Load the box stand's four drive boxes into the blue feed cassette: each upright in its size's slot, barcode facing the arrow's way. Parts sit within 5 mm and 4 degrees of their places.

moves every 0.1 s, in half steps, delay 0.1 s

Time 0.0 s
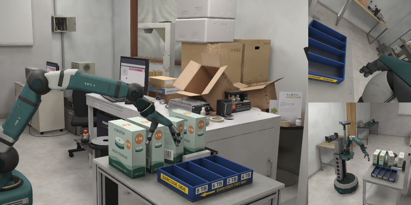C512 R512619598500600501600500505096t515488623i521606624m504606625e395557587

hold
R500498500
R500494500e500494500
R500486500e500486500
R500478500e500478500
R500472500e500470500
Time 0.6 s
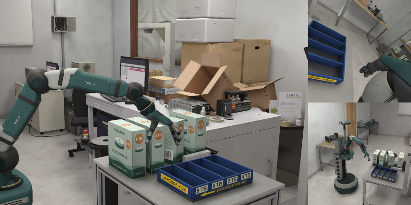C512 R512617598500600501600500505096t515488623i521606624m504606625e395556587

R500468500e500464500
R500462500e500460500
R500456500e500458500
R500448500e500458500
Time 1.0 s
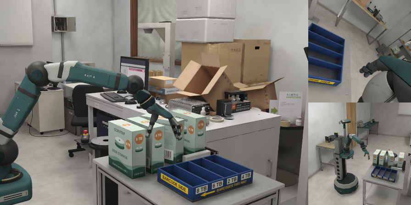C512 R512610598500600501600500505096t515488623i521606624m504606625e395548587

R500448500e498458501
R500454500e500458500
R500458500e500458500
R500460500e500458500
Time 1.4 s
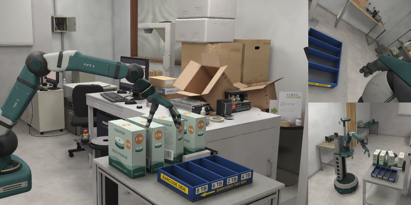C512 R512599598500600501600500505096t515488623i521606624m504606625e395539587

R500460500e500458500
R500458500e500458500
R500458500e500458500
R500458500e500458500
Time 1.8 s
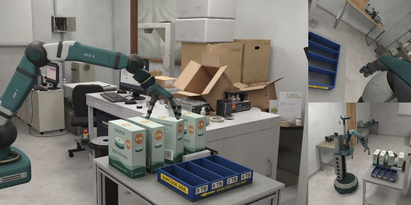C512 R512590598500600501600500505096t515488623i521606624m504606625e395530587

R500458500e500458500
R500460500e500458500
R500458500e500458500
R500458500e500458500
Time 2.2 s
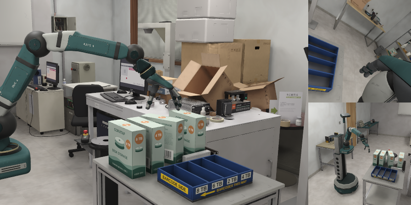C512 R512581598500600501600500505096t515488623i521606624m504606625e395520587

R500456500e500458500
R500458500e500458500
R500460500e500458500
R500458500e500458500
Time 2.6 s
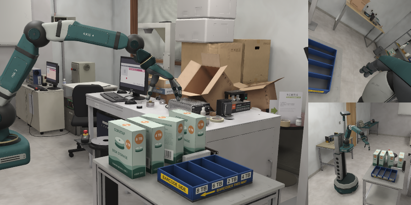C512 R512571598500600501600500505096t515488623i521606624m504606625e395511587

R500458500e500458500
R500456500e500458500
R500460500e500458500
R500458500e500458500
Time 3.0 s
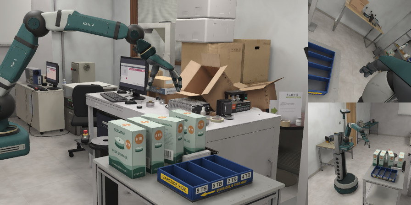C512 R512562598500600501600500505096t515488623i521606624m504606625e395502587

R500456500e500458500
R500456500e500458500
R500460500e500458500
R500460500e500458500
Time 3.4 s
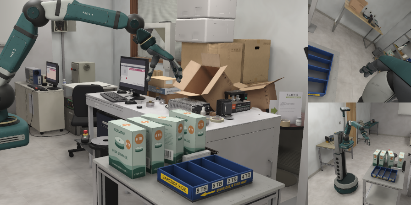C512 R512553598500600501600500505096t515488623i521606624m504606625e395493587

R500458500e500458500
R499458498e500458500
R499458498e500458500
R500458500e500458500
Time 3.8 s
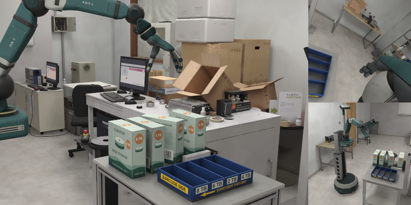C512 R512545598500600501600500505096t515488623i521606624m504606625e395483587

R500458500e500458500
R500458500e500458500
R500458500e500458500
R500462500e500458500
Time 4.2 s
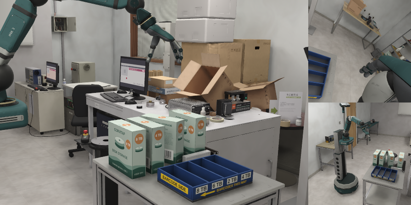C512 R512535598500600501600500505096t515488623i521606624m504606625e395474587

R500466500e500458500
R500472500e500462500
R500480500e500474500
R500488500e500486500
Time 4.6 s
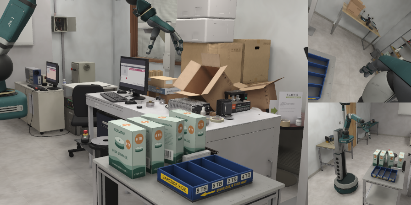C512 R512527598500600501600500505096t515488623i521606624m504606625e395465587

hold
R500496500
hold
hold
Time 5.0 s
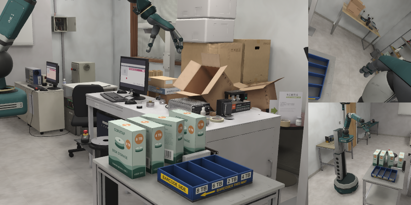C512 R512526598500600501600500505096t515488623i521606624m504606625e396464587

hold
hold
Ri498500500m500487500
Ri496500500m500461491
Ri495500500m501444468
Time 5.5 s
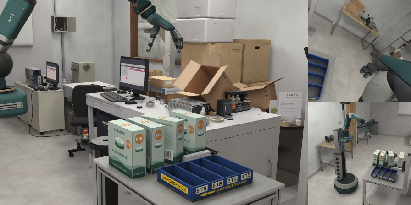C512 R512525598500600501600500505096t515488623i520606624m504597625e395464587

Rm502455454
Ri498500500m502479461
hold
hold
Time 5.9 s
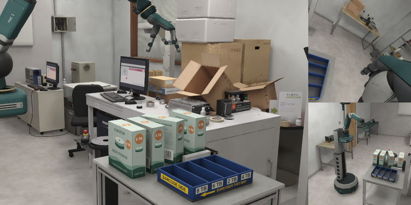C512 R512525598500600501600500505072t515488623i516605624m506544578e395464587

hold
R496520527500496500500
R491544555502492499500
R485562579502488499500
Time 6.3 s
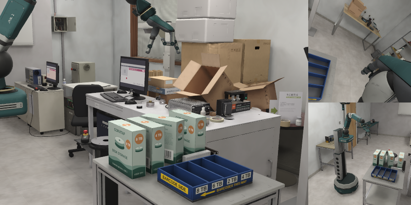C512 R512527600500600501600500507072t515488623i516606624m506544575e396464587

R479574596503484501500
R474582604503484501500
R471582603503484501500
R467582603503484501500
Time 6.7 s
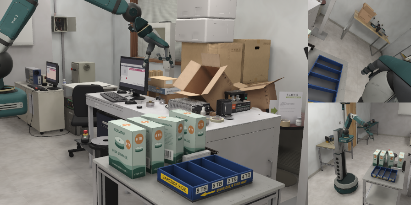C512 R507545621499600502598500519072t515488623i516606624m506544575e397465592

R462582602502484499500
R458584602502484499500
R454582602503484501500
R450582599503484501500
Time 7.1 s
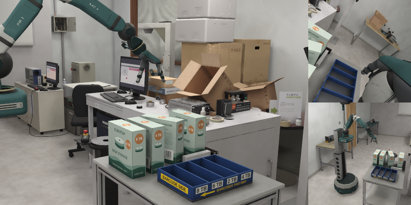C512 R500561640499600503596500529072t515488623i515606624m506544575e400468600

R447584596502484499500t500501500i500499500
R445584592504484499500
R443586591503484501500
R440588588503484501500t500499500i500501500
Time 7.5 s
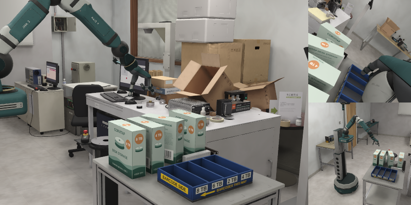C512 R488581663498600505591500543070t515489623i516604624m506544575e404473610

R437588582503484501500
R437588576503484501500
R442586567503486501500
R456576551503490501500
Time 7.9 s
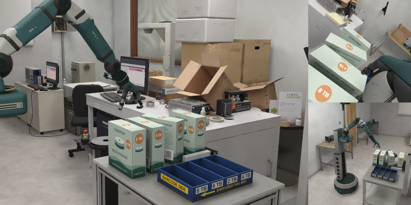C512 R475601680496600505585501553072t515488623i516605624m506544575e407482621

R470558533502494499500
R484532515
hold
R498500501
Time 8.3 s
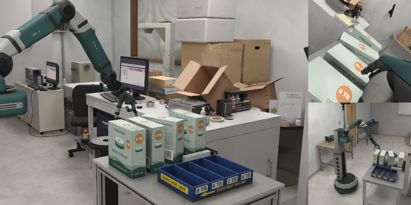C512 R470611685496600506583500556072t515488623i516605624m506544575e409489628

R498500501500500500500
hold
hold
R504518500
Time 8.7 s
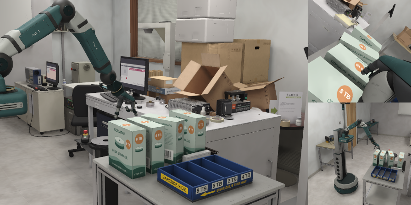C512 R469612686496600506583500557072t515488623i516605624m506544575e409489629

R507540502
R507550502
R503550501499498498500
R499544498
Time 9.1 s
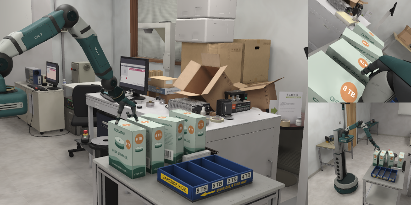C512 R471620686496600506582500557072t515488623i516605624m506544575e412494631

R498536501500500500500
R500520500
R500506500
hold
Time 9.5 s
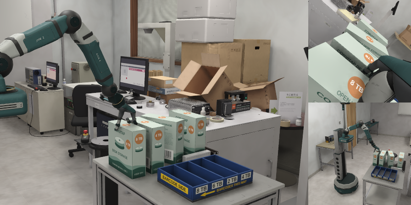C512 R470626686496600506582500557072t515488623i516605624m506544575e414500633

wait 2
Rt500505501i500495501
Rt500511501i500489501
Rt500512501i500486501
Rt500513500i500487500
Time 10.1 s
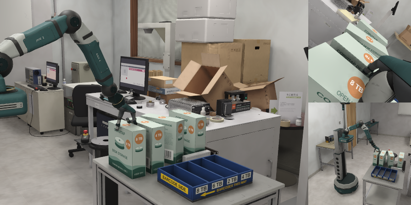C512 R470626686496600506582500557063t515494624i516599625m506544575e414500633

Rt500511500i500498500
Rt500509501i500489501m500500498
Rt501525500i501473499m500500497
Rt502539496i503457494m500500497
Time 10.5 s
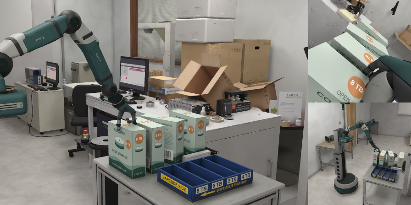C512 R470626686496600506582500557051t515502624i515593625m506544574e414500633

Rt502541495i503458493m500500497
Rt502543493i503457492m500500497
Rm500500497
Ri504457492m500500497
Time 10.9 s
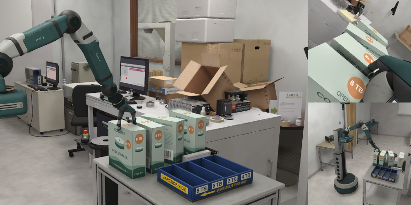C512 R470626686496600506582500557049t515503625i515590625m506544570e414500633

Rt503542493m500500497
hold
Rm500500497
R501500497
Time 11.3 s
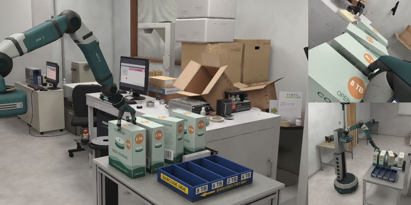C512 R470626686496600506582500557049t515503625i514590625m506544566e414500633

hold
Rm500501498
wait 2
R501490497
R501476497
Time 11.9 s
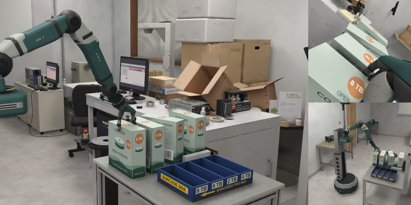C512 R470626686496600506582500557049t515503625i515590625m506545563e414500633

R502458499
R503438501
R500416500
R500404500
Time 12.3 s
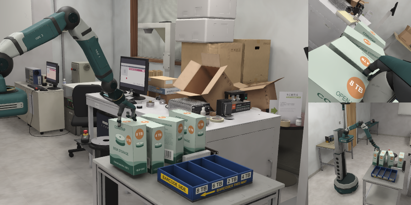C512 R471621686496600505582500557049t515503625i514590625m506545563e412495631

R500398500
R497396499
R497392499
R500388500
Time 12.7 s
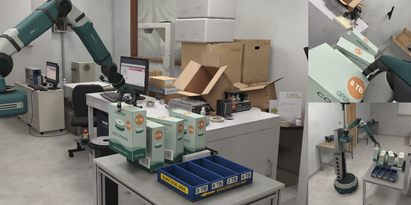C512 R471602686496600506582500557049t515503625i514590625m506545563e405482625

R505384496
R511382489500502500500
R521388477500506500500
R531396464500508500500
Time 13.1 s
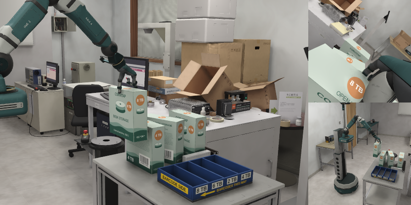C512 R471579685496600505582500557049t515503625i514590625m506545563e397472617

R544410449500512500500
R558422433500516500500
R567438414498518501500
R572452399498520501500
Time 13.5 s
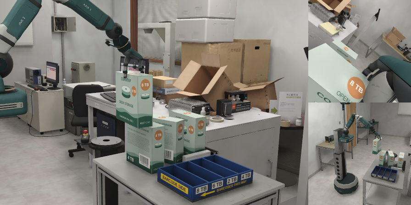C512 R481558675497600506587500549049t515503625i514590625m506545563e394467609

R573464390499522498500
R570472383499524498500
R566478376499524498500
R560484372497524499500
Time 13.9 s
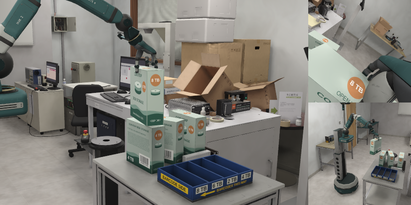C512 R495551655498600506593500536049t515503625i514590625m506545563e396466602

R554486368497524499500t501542493
R549488365497524499500
R542490364499524498500
R537490362499524498500
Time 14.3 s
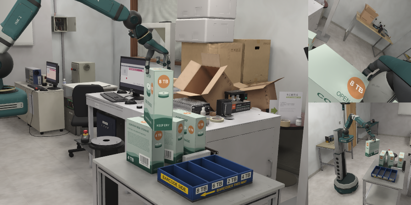C512 R507549628499600505598500518049t514503625i514590625m506545563e400467594

R529492358498524501500
R522492357498524501500
R515492357497524499500
R509492357497524499500
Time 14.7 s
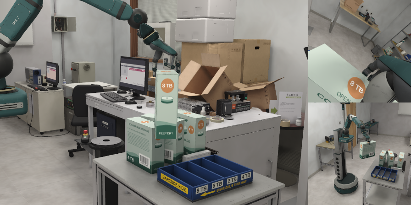C512 R515549595499600505600501498049t514503625i514590625m506545563e403468586

R500494356498524501500
R494492357497524499500
R488492357497524499500
R481492357498524501500
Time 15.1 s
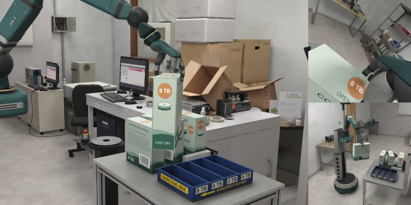C512 R516549565501600504598500480049t514503625i515590625m506545563e404469577

R476494359498522501500
R469494360497522499500
R461492361497524499500
R454492364498524501500
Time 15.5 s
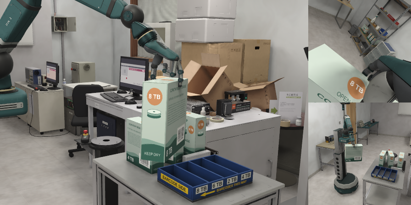C512 R512549536501600504593500463049t514503625i515590625m506545563e403470568

R449494368498522501500t504542493
R443496370498522501500
R438496372498524501500
R432496374498524501500
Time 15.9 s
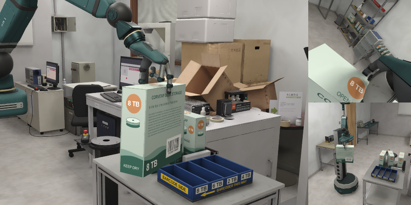C512 R502550507501600503585501447049t514503625i514590625m506545563e401471559

R425496379498522501500
R420496381498522501500
R415498385498522501500
R411500393498522501500
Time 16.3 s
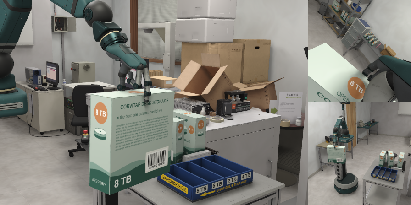C512 R487551481501600502574501433049t515503625i514590625m506545563e397472551

R411504402498522501500
R413504409498520501500
R420506421498518501500
R428508436498514501500
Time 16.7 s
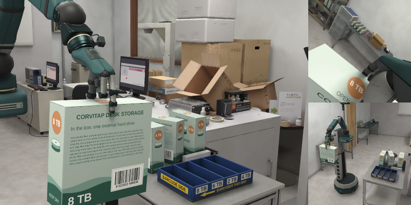C512 R469553459501600502563501422049t515503625i514590625m506545563e392474543

R443508453498512501500
R455506466498508501500
R471502479498506501500
R482500488
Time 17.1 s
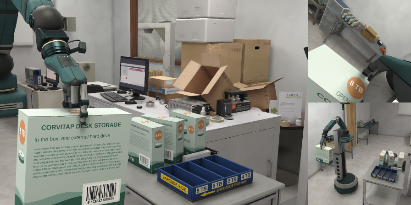C512 R458556449501600501556500417049t515503625i514590625m506545563e389475538

R490498495500502500500
hold
hold
hold
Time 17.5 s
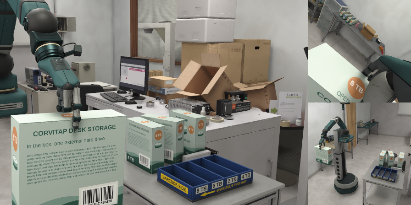C512 R454558446501600501554500416049t515503625i514590625m506545563e388475537

hold
hold
R497490503
hold
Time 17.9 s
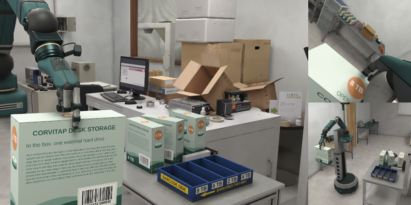C512 R454558446501600501554500416049t515503625i514590625m506545563e388475537

R497490503
hold
hold
hold
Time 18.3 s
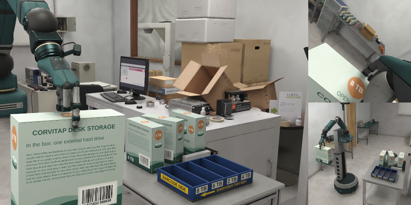C512 R454557447501600501554500416049t515503625i514590625m506545563e388475538

B500500503
B500500510
B500500519
B500500527
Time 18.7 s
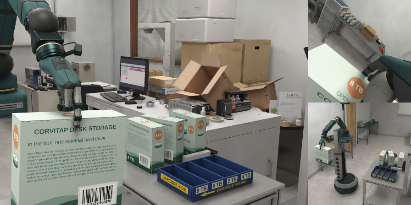C512 R455557447501600501555500416049t515503625i514590625m506545563e388475538

R500492504 B500500534
B500500540
B500500547
R499490503 B500500554
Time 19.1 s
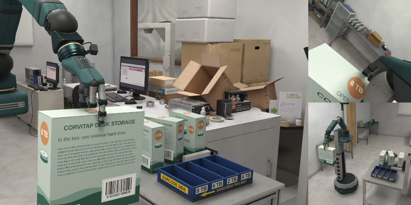C512 R468558460501600501563500422049t515503625i514590625m506545563e392475543

B500500560
R499490503 B500500564
R499492503 B500500569
B500500573
